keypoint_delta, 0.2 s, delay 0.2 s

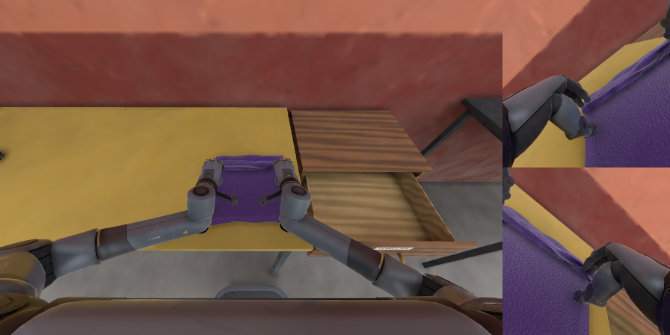R 104 597 418, 0 90 44, -2 -44 90, 44, tips 16 16 124, 26 77 125, 6 77 125, -15 77 121. L -123 592 413, 0 90 43, 2 43 -90, 45, tips 17 -16 124, 26 -77 125, 6 -78 125, -15 -78 121. Base. Head 0 53. Camera 822, 0 80 61, 100 0 0

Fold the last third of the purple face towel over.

R500498496501503487501504497t500500500i500500500m500500500r500501500 L500499495500502488500502498t500500500i500500500m500500500r500500500 E500500
